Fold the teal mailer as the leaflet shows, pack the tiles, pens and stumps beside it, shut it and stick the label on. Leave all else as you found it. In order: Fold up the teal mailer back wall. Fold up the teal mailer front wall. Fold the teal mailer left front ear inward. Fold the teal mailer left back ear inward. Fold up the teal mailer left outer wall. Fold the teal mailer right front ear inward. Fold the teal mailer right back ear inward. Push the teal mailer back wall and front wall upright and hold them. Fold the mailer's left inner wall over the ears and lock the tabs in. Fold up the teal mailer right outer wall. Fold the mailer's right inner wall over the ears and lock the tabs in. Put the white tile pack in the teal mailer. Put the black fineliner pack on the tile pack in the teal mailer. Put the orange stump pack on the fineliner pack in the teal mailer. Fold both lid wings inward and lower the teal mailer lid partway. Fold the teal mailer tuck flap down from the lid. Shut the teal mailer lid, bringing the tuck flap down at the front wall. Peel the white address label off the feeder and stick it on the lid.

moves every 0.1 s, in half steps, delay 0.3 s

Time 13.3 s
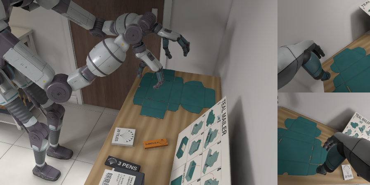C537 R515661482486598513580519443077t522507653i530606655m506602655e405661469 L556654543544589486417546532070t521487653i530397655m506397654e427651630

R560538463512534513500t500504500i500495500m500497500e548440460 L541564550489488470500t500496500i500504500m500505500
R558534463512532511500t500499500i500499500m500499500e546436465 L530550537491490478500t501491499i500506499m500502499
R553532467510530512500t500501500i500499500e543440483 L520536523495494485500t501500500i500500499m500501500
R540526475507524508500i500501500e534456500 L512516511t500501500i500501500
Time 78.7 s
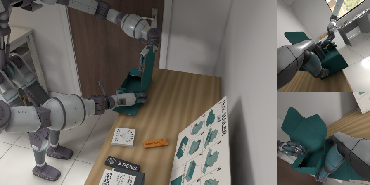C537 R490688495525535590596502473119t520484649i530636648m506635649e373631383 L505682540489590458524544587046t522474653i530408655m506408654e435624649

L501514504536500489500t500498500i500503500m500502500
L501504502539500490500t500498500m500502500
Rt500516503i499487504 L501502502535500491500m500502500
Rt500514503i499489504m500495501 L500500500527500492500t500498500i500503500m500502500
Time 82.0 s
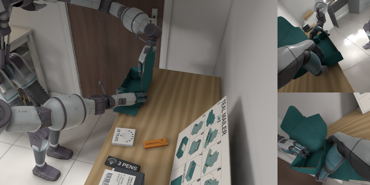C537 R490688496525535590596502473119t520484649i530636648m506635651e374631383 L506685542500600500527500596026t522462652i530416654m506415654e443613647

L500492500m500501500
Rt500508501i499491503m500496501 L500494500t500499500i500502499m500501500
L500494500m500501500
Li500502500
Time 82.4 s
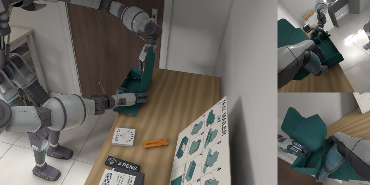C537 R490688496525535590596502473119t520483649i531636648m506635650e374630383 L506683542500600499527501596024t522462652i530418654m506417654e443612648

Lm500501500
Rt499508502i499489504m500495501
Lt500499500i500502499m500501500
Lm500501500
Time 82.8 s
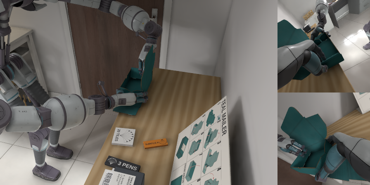C537 R490688496525535590596502473119t520484649i530637648m506635650e374630383 L506681542500600499527501596022t522461652i530419654m506418654e443611648

hold
Li500502500
R498496499t499508501i500490503 L498500501t500498500
R496496499 L496500499
Rt499507501i500491503m501496501 Lm500501500
Ri499490503 Lt500498500i500502500m500502500
Rt499508502i499489504m500495501 Lt500497499i500503499
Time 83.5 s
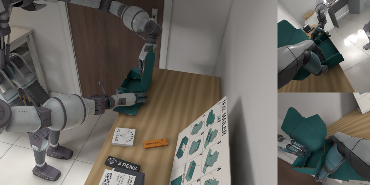C537 R490688495525535590596502473119t520484649i530636648m506635650e374630383 L506681542500600499527501596021t522461652i530420654m506419654e443611648

Lt500495499i500504499m500503500
Lt500494498i500505499
Lt500493498m500503499
Lt500492498i500505499m500503499
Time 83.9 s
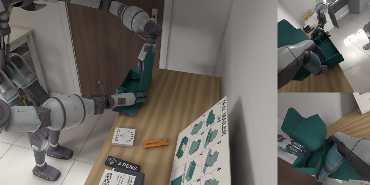C537 R490688495525535590596502473119t520483649i530636648m506635650e374630383 L505681542500600499527501596020t522460652i530421654m506420654e443611648

Rt500507501i499491503m501496501 L500498500t500492498i500505499m500503499
Lt501491498i500506499m500503499
L500496500t501490498m500504499
Ri500489503 L500494500t501489497i500507498m500504499
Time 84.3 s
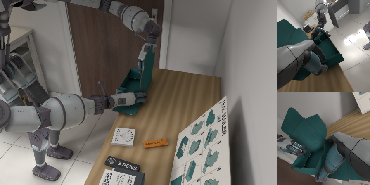C537 R490688495525535590596502473119t519483649i530637648m506635650e374630383 L505681542500600499527501596017t522459652i530422654m506421654e443611648

Lt501488497i500509498m500505499
Rt500508502i500488504m500495501 L500496500t501487496i499509497
Rt500509502m500494501 Lt501486496i499509497m500505498
Rt500510502i499488504 Lt501485496i500510497
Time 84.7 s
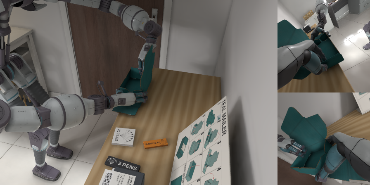C537 R490688495525535590596502473119t520484649i530636648m506635650e373630383 L506680542500600499527501596014t522457652i530424654m506423654e443611648

Lt502485495m500505498
Rt500509502i499488504 Lt502484495i500510497
Ri500489504 Lt502483494i499511496m500505498
Lt502483494
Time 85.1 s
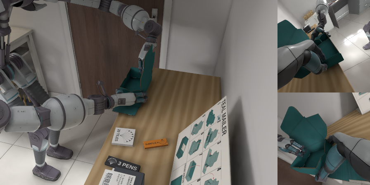C537 R490688495525535590596502473119t520484649i530636648m506635650e373630383 L506680543500600500527500596009t522455652i530426654m506425653e443611648

Lt502482494i500511496m501505499
Rt500508501m500495501 Lt502481493
L497502497t502480493i500512496
R501502504t500507501i500490503 L497504497t502479492i499513495m500506498
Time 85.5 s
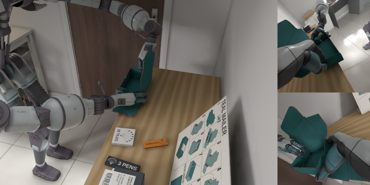C537 R489688495525535590596502473119t520483649i530637648m506635650e373630383 L506680543500600500527500596006t522454652i530428654m506427653e443611649

R501504504i500488504 L499508498
R501506504t500508502 L499512498t503478492
Rt500509502i500487504m500494501 L499514498i500513495
R501502504 L499514496
L499518496
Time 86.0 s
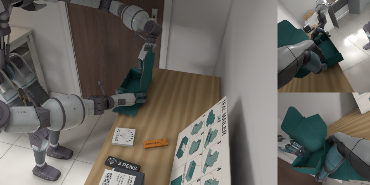C537 R489688495525535590596502473119t520484649i530636648m506635650e373631383 L506682543500600500527500596006t522454652i529428654m506427654e443611648

Ri500488504 L499522496
L498528499
L498532499
L499536498
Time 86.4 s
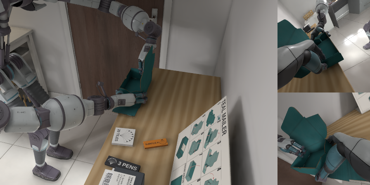C537 R489689495525535590596502473119t520484649i530636648m506635650e373631383 L506682543500600499527501596005t522454652i530428653m506427653e443612648

Ri500489504 L499540498
L498540499
L498542499502500501500
hold
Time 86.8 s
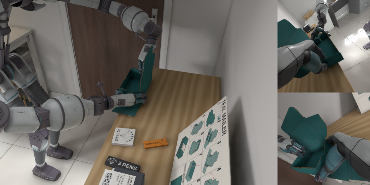C537 R489689495525535590596502473119t520484649i530636648m506635650e373631384 L506683543501600499527501596005t522454652i530429653m506428653e443612648

Rt500507502i500489504m500495502
hold
Ri500488504m500495501
Ri500490504
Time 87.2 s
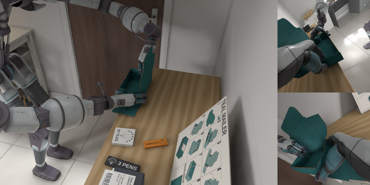C537 R489689495525535590596502472119t520483649i530637648m506635651e373631383 L506684542501600499527500596005t522454652i530430652m506428653e443613648

Rt500506501i500491503m500496500
Rm500497501
hold
Rt500506501i501489504m501496501
L500532500
L500530500
Rt500507501i500488504m500495501 L499526498
L498520499
Ri500487504 L498516499
Rt500508502m500495501 L499512498
Rt499509502i500487504 L499506498
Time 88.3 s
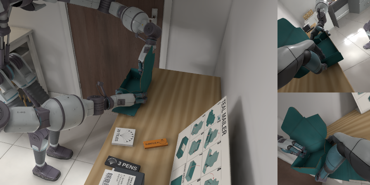C537 R489689495525535590596502472119t520484649i530637648m506635651e373631383 L506684542501600500527500596005t522454652i530430653m506428653e443612648

Rm500494501 L499502498
L499500498
L498500499
L498500499
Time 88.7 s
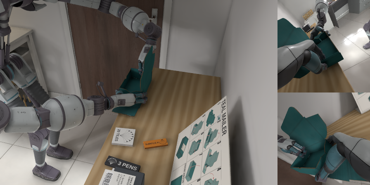C537 R489689495525535590596502472119t520483649i530636648m506635651e373631383 L506683543500600500527500596005t522455652i530429653m506428653e443612648

hold
hold
R501502502
Rt501508502i500489504m500495501
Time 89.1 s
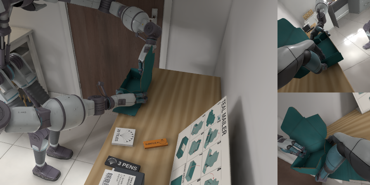C537 R490689495525535590596502473119t519483649i530636648m506635651e373631383 L506683543500600500527500596005t522455652i530429653m506428653e443612648

hold
Lt502480492i499511496m500504498
L499504496t501484495i499508498m500503499
Rt500507501i500490503m500496501 L499508496t501488496i500506498m500502499
L499514498t501490497i500504499m500501500
L498520499t501491497i500503499
Ri500488504 L498528499t501492497i500502499m500499500
Rt499508502i500487505m500495501 L500536500t501493498
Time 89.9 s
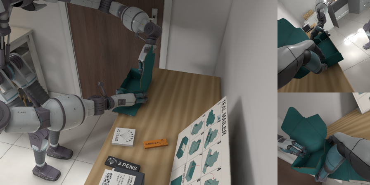C537 R489689495525535590596502473119t520483649i530636648m506635651e373631383 L506683543500600500527500596006t522455653i529429653m506428653e443612648

Rt499509502m500494501 L500536500
L500530500t501494499i500503500m500501500
Rt499509502i500489504m500495501 L498526501
Rt499508502m500496501 L498522501
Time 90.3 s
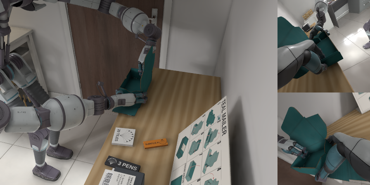C537 R489689495525535590596502473119t520483649i530636648m506635651e373631383 L506687543500600500527500596008t522456652i530428653m506426653e442614647

Rt499507501i500490503
Rt500506501m500497500
Ri500491503
Ri500489504m500497501
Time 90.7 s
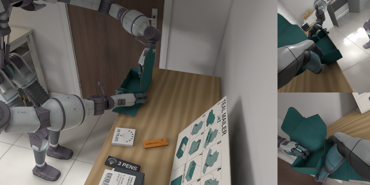C537 R489689495525535590596502473119t520483649i530637648m506635651e373631383 L506689542500600500527500596009t522457653i530427654m506426654e442615647

Rt499508501i500487504m500495501 Lt501492497i500505498
Lt502483494i499510496m500505498
Lt503476491i499515494m501507497
Rt499508502 L500508500
Rt498510502i500486504m500495501 L500506500
Rm500494501 L499502498m500506498
